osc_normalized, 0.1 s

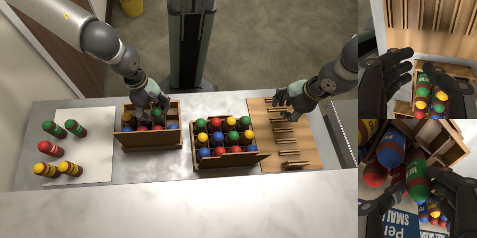R 472 -186 144, 17 24 -96, -70 72 5, 35, tips 0 -25 145, 23 20 145, 0 28 147, -23 18 145. L 500 230 171, -16 0 -99, 99 -2 -16, 15, tips 0 17 145, 23 -15 146, 0 -15 146, -23 -15 146. Base. Camera 767 -141 769, -39 4 -92, 8 100 1

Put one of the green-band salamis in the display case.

[0.003, 0.000, -0.056, 0.000, 0.000, 0.000, 0.68, 0.000, -0.006, 0.006, 0.000, 0.000, 0.000, 0.000, 0.007, 0.006, 0.000, 0.000, 0.000, 0.000, 0.000, 0.000, 0.000, 0.000, 0.000, 0.76, 0.000, 0.000, 0.000, 0.000, 0.000, 0.000, 0.000, 0.000, 0.000, 0.000, 0.000, 0.000, 0.000, 0.000, 0.000]
